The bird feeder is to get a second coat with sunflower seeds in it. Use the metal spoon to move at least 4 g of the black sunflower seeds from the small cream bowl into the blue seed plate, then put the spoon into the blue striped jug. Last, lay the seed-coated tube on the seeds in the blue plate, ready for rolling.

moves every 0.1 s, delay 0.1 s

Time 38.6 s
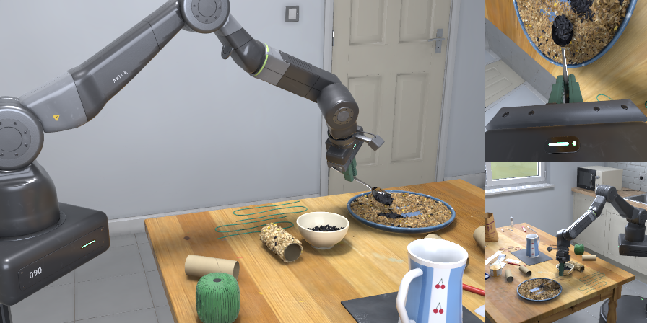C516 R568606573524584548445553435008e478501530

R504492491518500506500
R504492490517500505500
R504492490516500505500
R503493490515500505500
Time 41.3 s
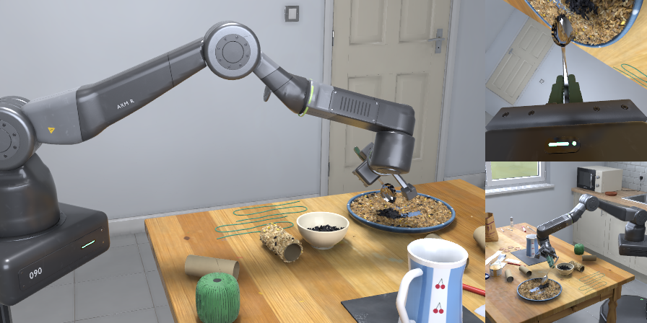C516 R576596560504539592423560478008e494520503

R502496496504500504500
R500498498502500502500
hold
hold
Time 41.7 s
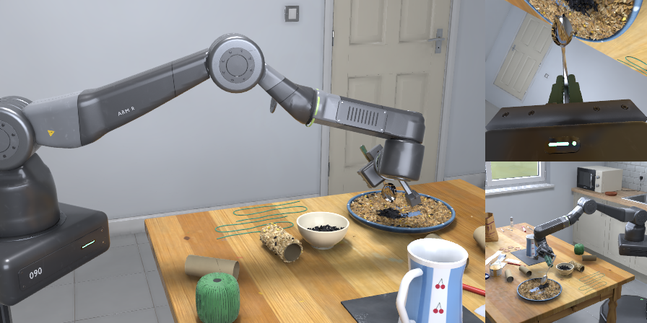C516 R578595559501534594419556481008e496525501

hold
R499491494499502502500
R500484487497504505500
R500477478495507508500
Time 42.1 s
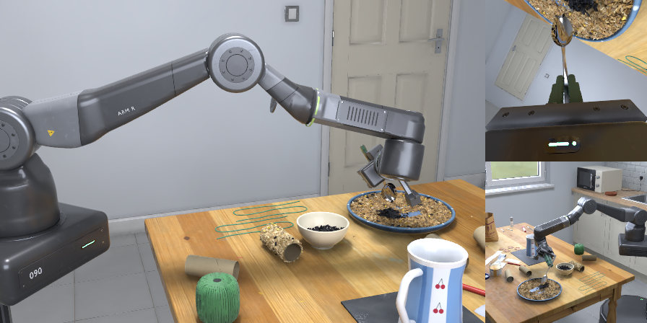C516 R578594558502534594418554482008e496524501

R500475470493510509500
R500473463493511510500
R501474458493512511500
R501476454494513510500
